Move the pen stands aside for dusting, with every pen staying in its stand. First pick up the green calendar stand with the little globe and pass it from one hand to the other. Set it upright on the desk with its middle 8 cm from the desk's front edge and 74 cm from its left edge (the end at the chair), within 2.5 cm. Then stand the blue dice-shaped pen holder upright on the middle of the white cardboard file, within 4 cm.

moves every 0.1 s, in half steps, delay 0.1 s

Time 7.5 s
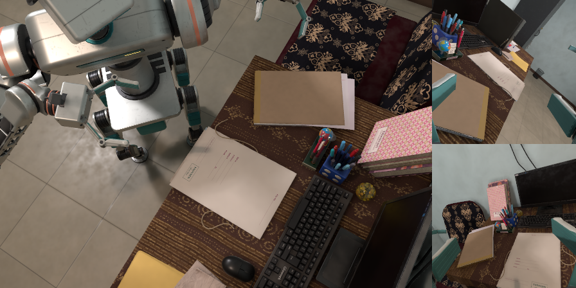C568 R433706352598520491488510401144e307741327 L533743443475519405410460515144e481770535

hold
L500508496505500502500
L502518487515500506500
L503536476529500512500
L504554461545500516500
L512570443563498520500
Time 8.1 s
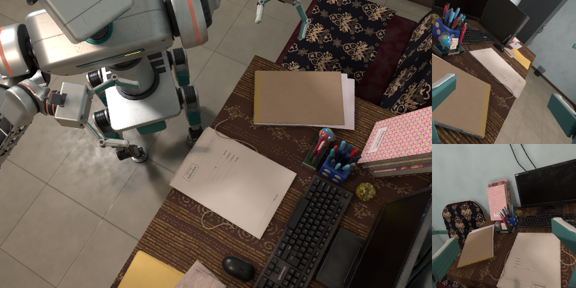C568 R433706352598520491488510401144e307741327 L533747441474527407411455512144e484764537

L525584428580492522500
L537586409591484521500e651374473
L549580396596476514500e686400431
L555562384590468502500e701426391
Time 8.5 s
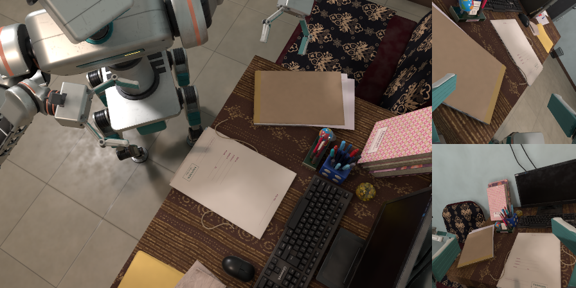C568 R433706352598520490488510401144e308741327 L537760429472561426418444485144e506744535

L557542374582462488500e701444359
L552520365569456476500e688458330
L545502357557452467500e671466303
L532488353542448457500e645472292
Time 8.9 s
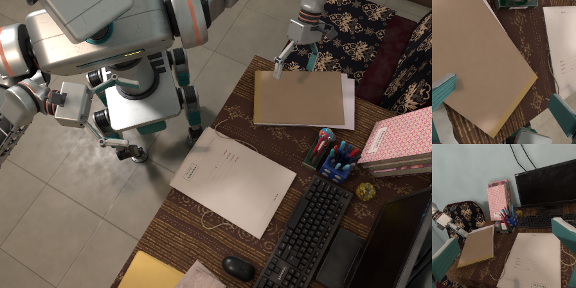C568 R433706352598520490488510401144e308741327 L546767409487589457423463448144e537736510

L513474352526444447500e617466287
L493470356509444441500
L479476361495448441500
L480494374489462451500
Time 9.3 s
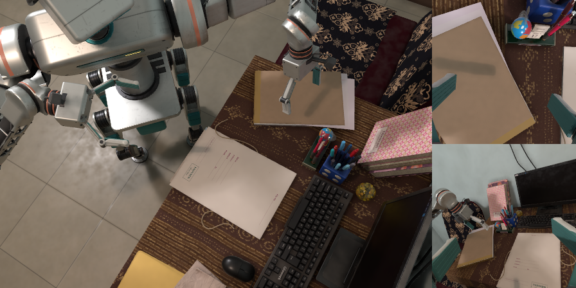C568 R433706352598520490488510401144e307741327 L549764386523594473437493422144e554730477

L491516396490478469500
L503526421
L509528445
L508522464
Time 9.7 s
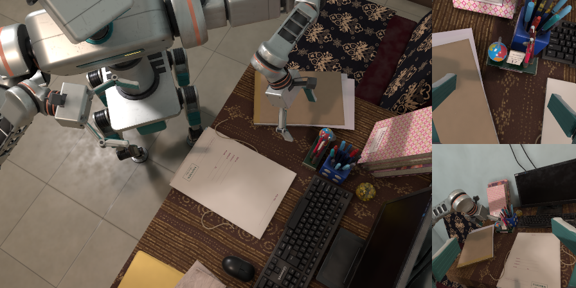C568 R433706352598520490488510401144e307741327 L547766370542587474448500415144e556728459

hold
hold
L501502497500500500500
hold
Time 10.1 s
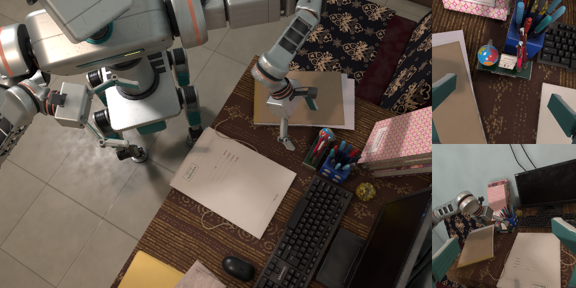C568 R433706352598520490488510401144e307741328 L548769366542587474447500415144e557728458

hold
R500500500 L505510497
L512522493e501494506
L520542487
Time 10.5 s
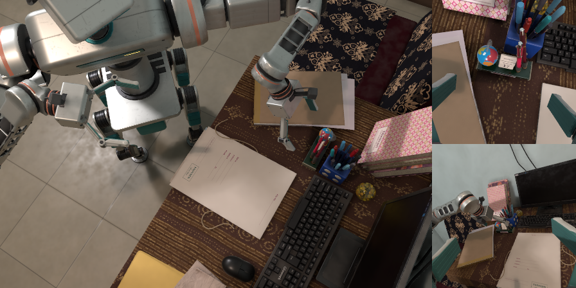C568 R433706352598520491488510401144e307741328 L549770366542587474448500415144e557728458

L529556482
L535570476
L539578475
L537574476
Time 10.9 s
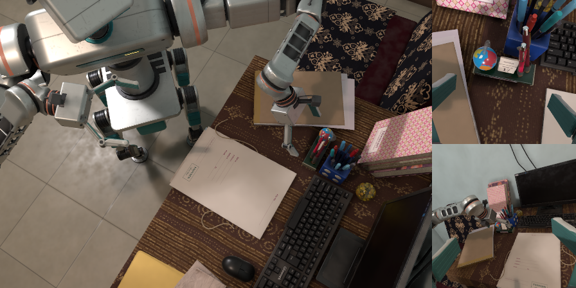C568 R433706352598520490488510401144e307741328 L554780362542587474448500415144e557728457

L532566480e501502493
L525552484e501500497
L518540488e501496497
L512524493
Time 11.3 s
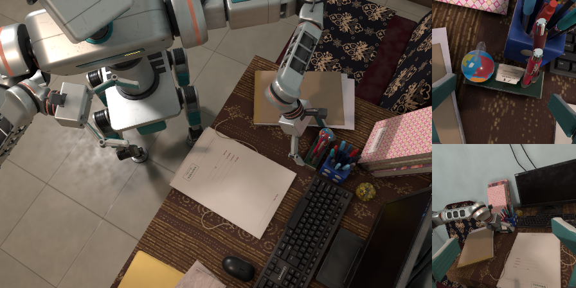C568 R433706352598520490488510401144e307741327 L558789359542587474448500415144e557729456

hold
hold
hold
hold
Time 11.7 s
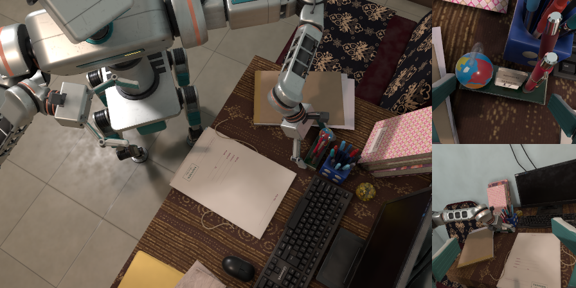C568 R433706352598520491488510401144e307741327 L559791359542587474448500415144e557728456

L500500500500500500475
hold
hold
hold
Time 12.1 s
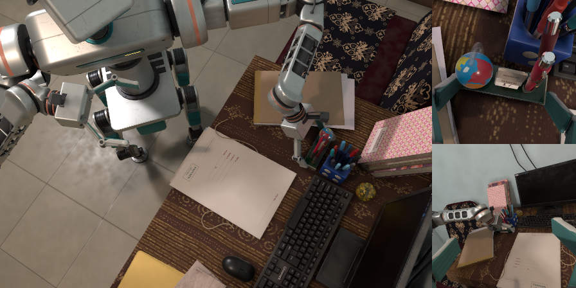C568 R433706352598520491488510401144e307741327 L559791359542587474448500415132e557728456

L500498500
L498486501
L496470502
L491450505
L486438508
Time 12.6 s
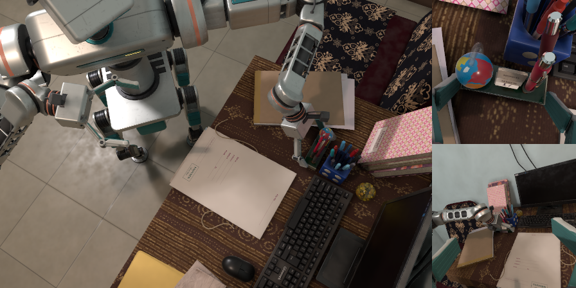C568 R433706352598520491488510401144e307741327 L559789359542587474448500415132e557728457

L484440509
L486452508
L489470506
hold
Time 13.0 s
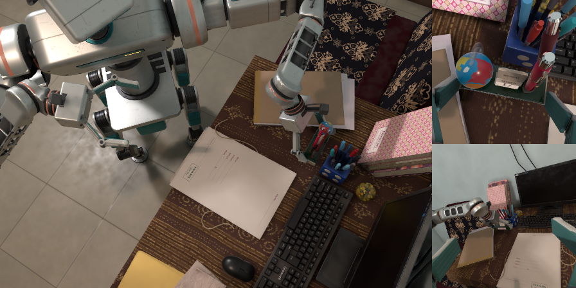C568 R433706352598520491488510401144e307741327 L557780360542587474448500415132e557726457

L498494501
hold
hold
R501504497499498503500 L488496507
R503510494497496504500 L472494511
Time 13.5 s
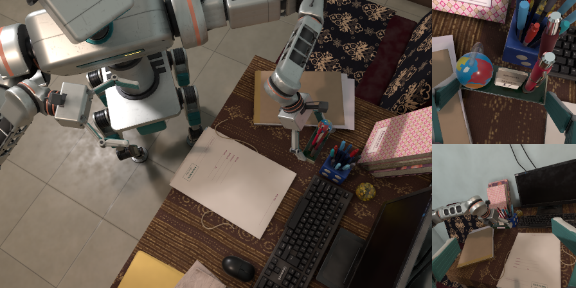C568 R433706352598520491488510401144e307741327 L556779361542587474448500415132e556726457

R505516488497494506500 L448490517499504498500
R508522485496492509500 L429488516500510500500
R509530479495488512500 L414488505500522500500
R513536475494486515500 L407490491500532500500
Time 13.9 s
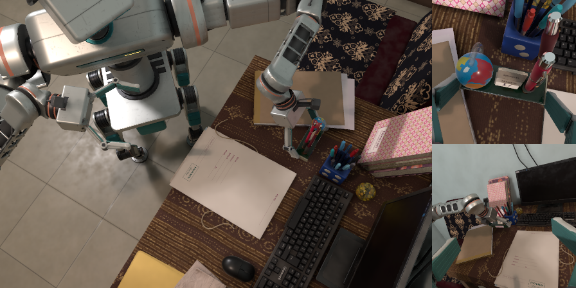C568 R434709350597524494492507401144e307742328 L546777363541586472444500417132e556725457

R515544469492484518500 L408496477500542500500
R517548464490482519500 L414498467500546500500e499498473
R518552463488478520500 L420498461501550502500e499500473
R518556461491478521500 L424500460501550502500e499500473
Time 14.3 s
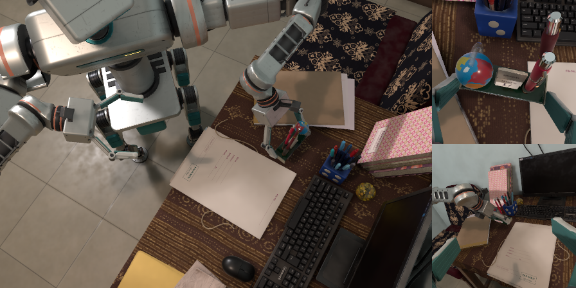C568 R437715345595533501500503400144e307742327 L533776359535586464428501431132e556724453

R519554460491476521500 L425498459501550502500e499492478
R518554461489478522500 L424498460498550501500e497492474
R518554461489476522500 L424498460498550501500
R518560458489478522500 L424502460498550501500
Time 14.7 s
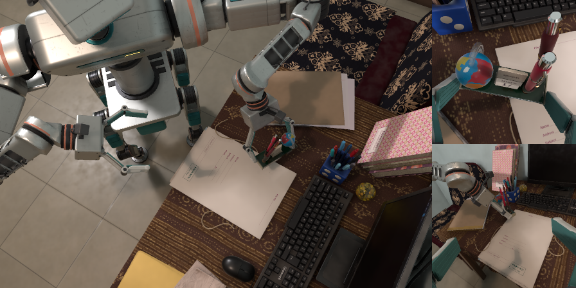C568 R440724339589544511513498401144e311740327 L521776353524587456411501453132e556723448

R520558457491476521500 L423502458498550501500
R519554460491476521500 L424498460498550501500
R518554461491476521500 L424496460498550501500
R518556458491476521500 L424500461501550502500
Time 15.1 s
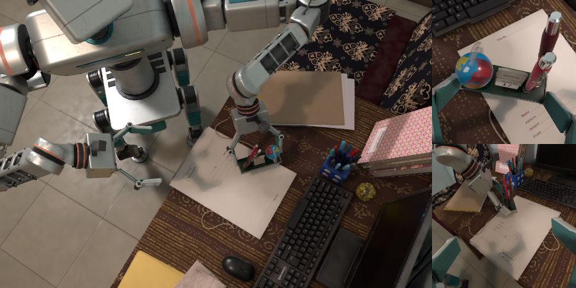C568 R443733332581555520527495404144e317738326 L509776346511587451402501480132e555721442

R518556458491476521500 L424500461501550502500e492498456
R518556458491476521500 L424498461500550500500
R519556460491476521500 L424498460498548501500
R518556458491476521500 L424500460498548501500
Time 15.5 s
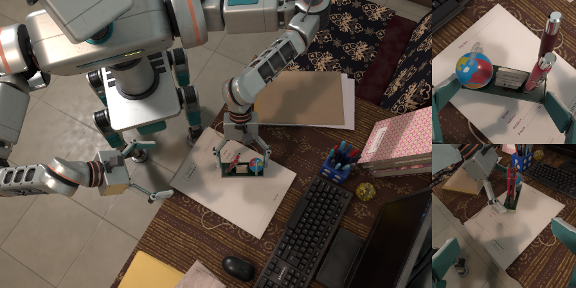C568 R446743325571565528541494409144e326734325 L497777339497587451400500508132e554720434

R518556458490474519500 L424498460498550501500
R517554459492474518500 L424498461498550501500e485502447
R518554461492474518500 L424498461498550501500
R516552462492476518500 L424500461499548503500
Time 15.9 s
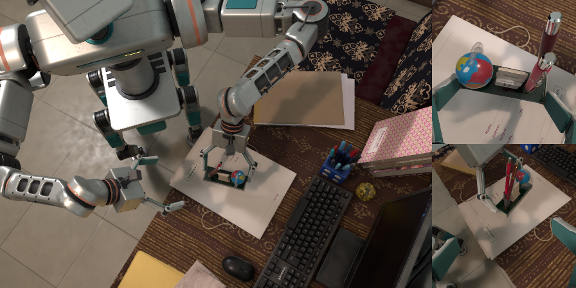C568 R449752319559573535555496416144e337729326 L484776333483587453406500535132e551719425

R515546465493478517500 L424498461498548501500
R512542468494480515500 L428498464498546501500
R513534473495484512500 L435498467498542501500
R509530479494486510500 L446500472500536500500
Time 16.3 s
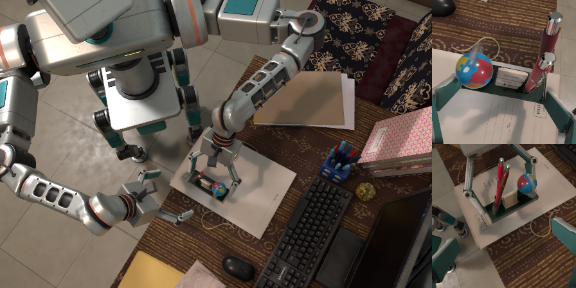C568 R451759313547579539565499424144e350725328 L472777326471587460419500559132e547718415

R508522485496490509500 L459500479500528500500e482506462
R505514488497492506500 L470498487498520501500
L482498492
R503504496 L491498496
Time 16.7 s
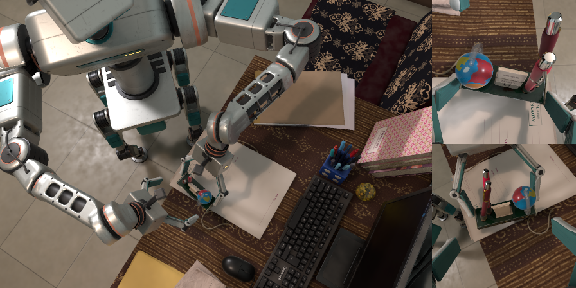C568 R453763311541582540570500428144e357723331 L466777323465587465429500570132e544719409

hold
R500500500
hold
hold
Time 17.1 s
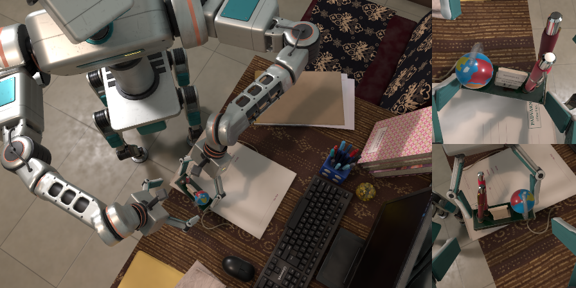C568 R453763310541582540570500429144e357723331 L465777322464586465430500571132e544719409

R505510504
R510520510
R518536517
R524548523
R529556528
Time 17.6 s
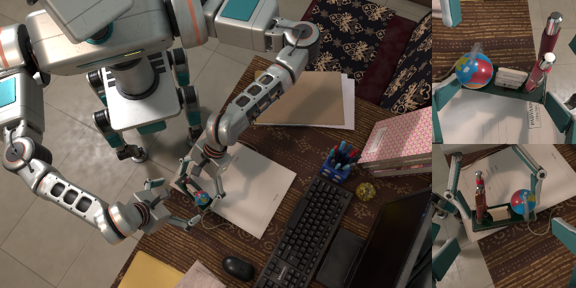C568 R454767312541582540570500429144e358726331 L465777323464586465430500571132e544719409

R529556528
R524546523
R517534518
R510520510
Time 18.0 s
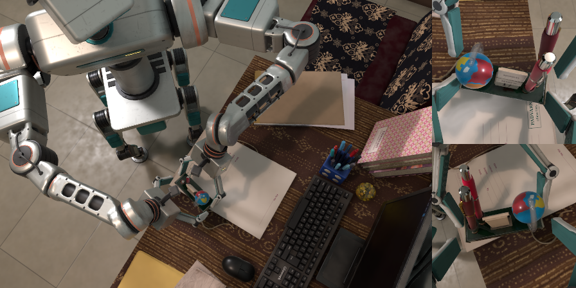C568 R459775316541582540570500429144e359731331 L465777323464586465430500571132e544719409

hold
hold
hold
R500500500500500500475
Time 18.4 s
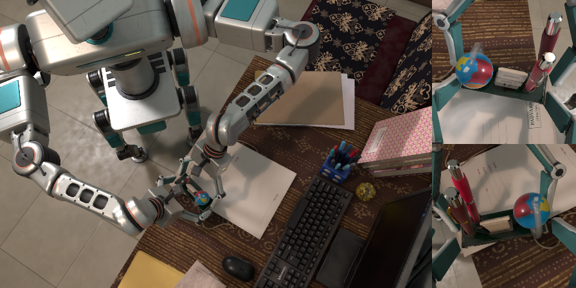C568 R460777317541582540570500429144e359731331 L465777323464586465430500571132e544719409

hold
hold
hold
hold
hold
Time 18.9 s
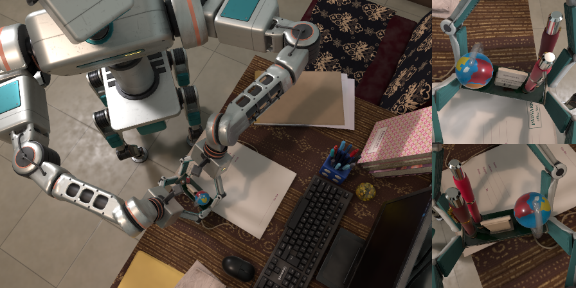C568 R460777317541582540570500429132e359731331 L465777322465587465430500571132e544719409

hold
hold
L500500500500500500512
hold
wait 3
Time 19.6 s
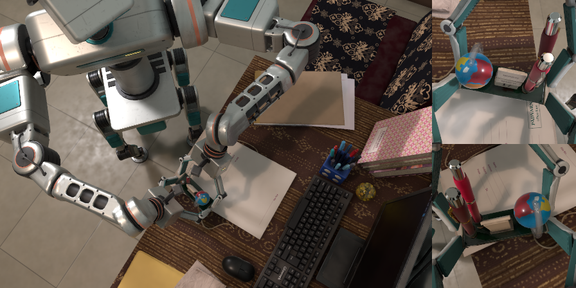C568 R460777317541582540570500429132e359731331 L465777322465586464430500571144e544719409

L500500500
L502494504
L507482508
L515464515
L523444522
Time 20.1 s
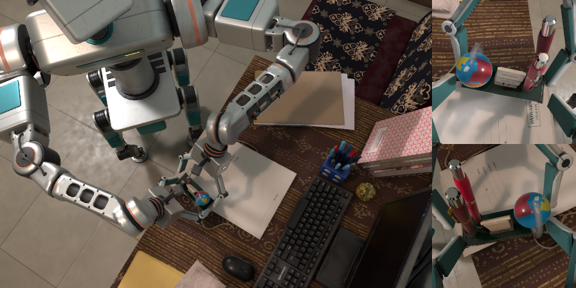C568 R460777317541582540570500429132e359731331 L466774323465586464430500571144e545718410

R494500494500502500500 L536436528500494500500
R487504484500506500500 L551438531498484501500
R473506467500514500500 L563452532496472502496e530496568
R460510447500522500500 L568470529495462503500
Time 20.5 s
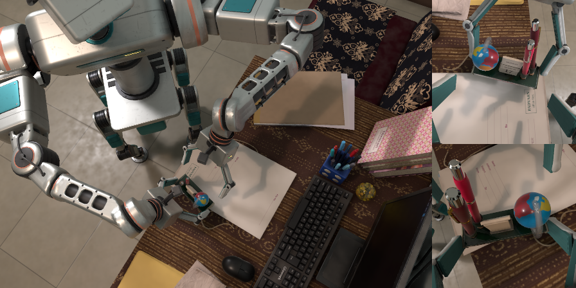C568 R458778315542582539568500427132e357732331 L473765328467586461425501566144e548714419

R444512426500530500500 L571484525495456503494
R430516408500538500500 L570490521495454503500
R421518400500542500500 L572494520495452503497
R417524397500542500500 L572494520494452501500
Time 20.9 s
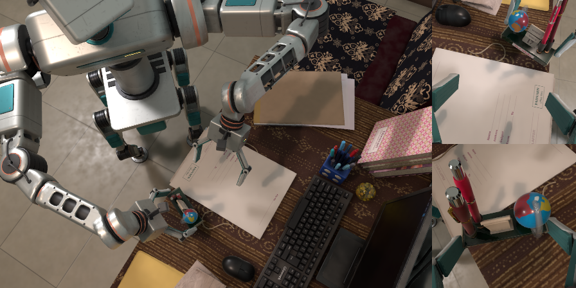C568 R448780302548582530553500415132e346735327 L484762332476584451411501545135e552716430

R427534407500538500500 L573498522494452501500
R444548430500528500500 L571496523492452502500
R465554456500518500500 L571496523494452501496e512518548
R480550476500510500500 L571496523494452501500e509516543
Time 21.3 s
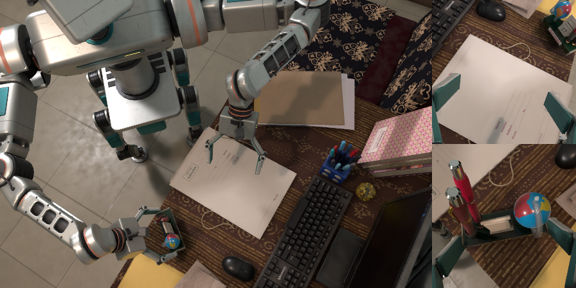C568 R438787289553582521537500407132e336739326 L496762336490582443402501520131e555718439

R492538489 L573496522494452501497
L573496522493450499500
L573494522493450499500
L571496523493452499500
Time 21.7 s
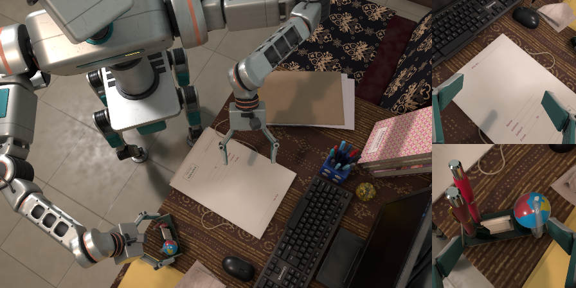C568 R437791288553582521535501406132e336741326 L508761339505579439400501492128e556719445

R500502500499500498512 L572496525494452497496
L572496525494452497500
L571496523494452497497
L573496522494450497500
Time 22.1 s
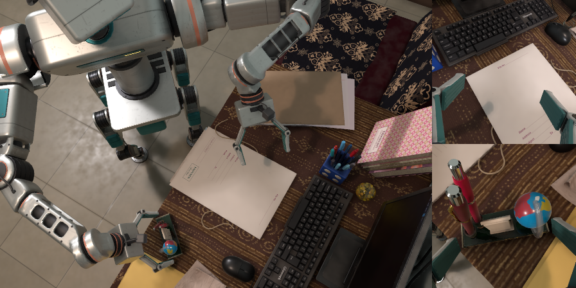C568 R437792288554582520535500406144e335742326 L520761343522577440406501466121e556720449

L574496524494450497500
L572494525494450497500e500502500
L572494525494452497496
L572496525494452494500
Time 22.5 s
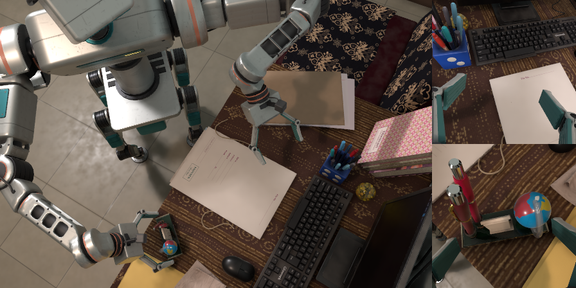C568 R437792288554582520535500406144e335742326 L531760347539574446419501442117e556720450

L578498526494452494500
L587500526494454494500
L593506525495462496500
L594510522496474497500
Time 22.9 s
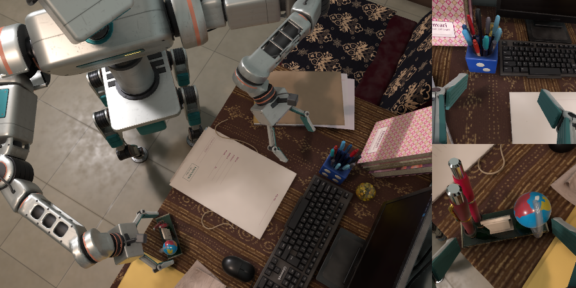C568 R437792288554582520535500406144e335742326 L545760351554571455436500423117e556720451

L582512517497484499497
L564512513
L542508507
L522506504
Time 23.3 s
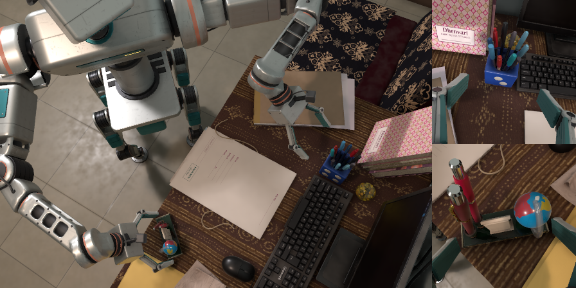C568 R437792288554582520535500406144e335742326 L556762354557571458441499419114e556723456

hold
hold
L500500500
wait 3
R494490497 L508508493
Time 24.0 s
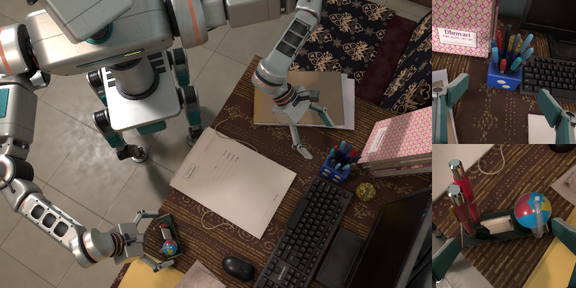C568 R437792288554582520535500406144e335742326 L557762354557571458441500419114e556724457

R485478494 L516520487500498500497
R472458490 L531538477
R461442487 L540552469
R442430490 L553566460500496500500e501514477
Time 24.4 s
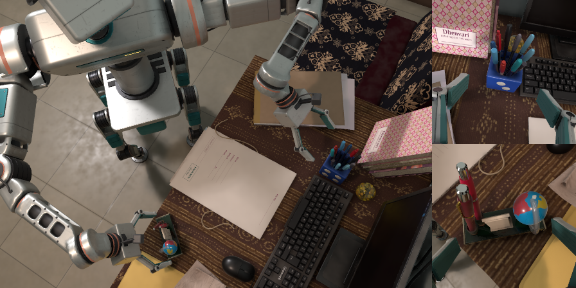C568 R435788287554582520535500406144e332739326 L560766352557571459442500419111e556724455

R425422495 L559574454500496500497e501516468
R408424507 L560576456
R400430513502500499500 L556568461499498498500
R406440519 L543552470
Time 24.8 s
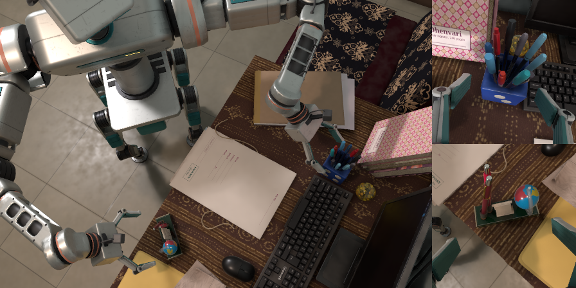C568 R422776286554582520535499406144e319733325 L570777345558571461444500417108e557726451

R419450519 L530536479
R438466515 L518522488
R456476510502498499500
R473486505
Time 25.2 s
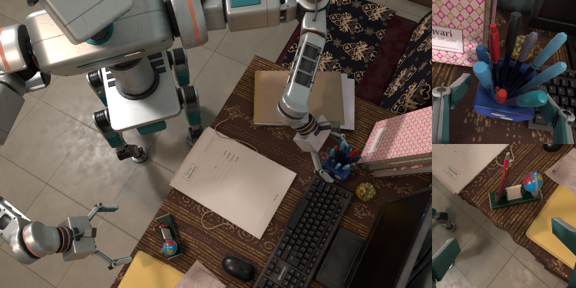C568 R410768289555581520535500406144e308731327 L575783342559571461444500417108e557727449

R486492503
hold
L500500500
hold
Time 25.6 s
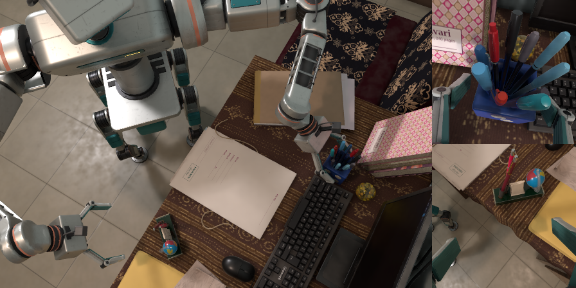C568 R407767289555581521535500406144e306731327 L575784341559571460444500417108e557727449

hold
L499500498500500500462
hold
L500500500
hold
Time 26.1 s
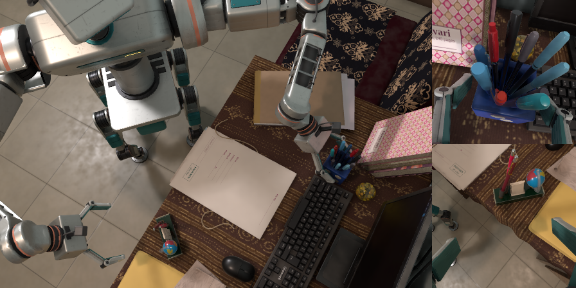C568 R407767289555581521535500406144e307731327 L575783341559571460444500417082e557727448

hold
hold
L500494500
L498482501500500500490
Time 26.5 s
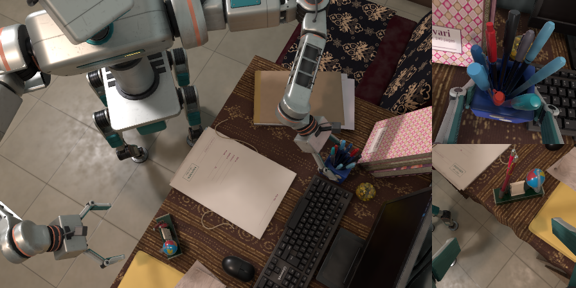C568 R407767289555581521535500406144e307731327 L575783341559571460444500417077e557727449

L497466504
L491446509
L489442513
L489450513
